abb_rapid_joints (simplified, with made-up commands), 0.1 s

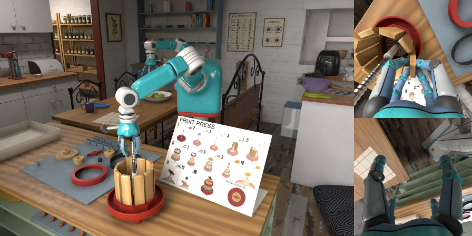R joints 103 78 -82 115 -67 90 147, 393 -280 319, 0 0 -100, 0 100 0, 126, tips 0 -73 123, 72 0 123, 0 72 123, -72 0 123. L joints 43 122 -81 81 -55 64 -50, 209 746 194, 0 1 -100, 97 -24 0, 15, tips 0 14 122, 14 0 122, 0 -15 122, -14 0 122. Torso joints 514. Base. Camera -121 1615 632, 16 -94 -31, -99 -17 0
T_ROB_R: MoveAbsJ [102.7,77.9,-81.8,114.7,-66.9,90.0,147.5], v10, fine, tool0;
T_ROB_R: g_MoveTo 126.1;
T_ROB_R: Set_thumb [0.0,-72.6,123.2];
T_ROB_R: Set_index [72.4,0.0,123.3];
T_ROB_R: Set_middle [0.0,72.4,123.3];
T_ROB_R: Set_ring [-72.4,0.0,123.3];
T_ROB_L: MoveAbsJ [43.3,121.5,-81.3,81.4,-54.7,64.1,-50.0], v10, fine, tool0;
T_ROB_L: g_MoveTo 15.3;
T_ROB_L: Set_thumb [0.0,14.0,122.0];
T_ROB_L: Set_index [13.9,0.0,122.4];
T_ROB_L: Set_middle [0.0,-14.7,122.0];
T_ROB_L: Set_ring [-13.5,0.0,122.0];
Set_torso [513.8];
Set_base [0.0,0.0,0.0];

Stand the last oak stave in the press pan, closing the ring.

T_ROB_L: MoveAbsJ [42.7,120.8,-82.4,81.2,-54.2,62.4,-50.5], v60, fine, tool0;
T_ROB_L: g_MoveTo 0.3;
T_ROB_L: Set_thumb [0.0,0.3,114.5];
T_ROB_L: Set_index [-7.0,1.0,110.3];
T_ROB_L: Set_middle [0.0,5.0,110.2];
T_ROB_L: Set_ring [5.5,1.0,111.0];
